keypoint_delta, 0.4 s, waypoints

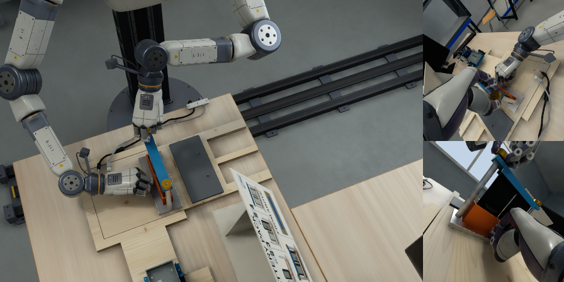R -153 1302 587, 66 75 7, 75 -66 9, 0, tips 21 44 80, 17 47 124, 6 44 74, -10 40 66, -23 39 60. L -156 1146 680, 0 100 0, 12 0 99, 18, tips 15 -29 124, 24 -62 125, 5 -62 125, -10 -40 61, -21 -39 55. Camera 1340, 2 87 49, 100 -2 0

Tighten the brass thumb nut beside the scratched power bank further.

R501510501494505499495505499t500500500i503486493m500500500r500500500l500500500 L501501498501500483499500514t502474491i498513496m501512495r500499496l500499497
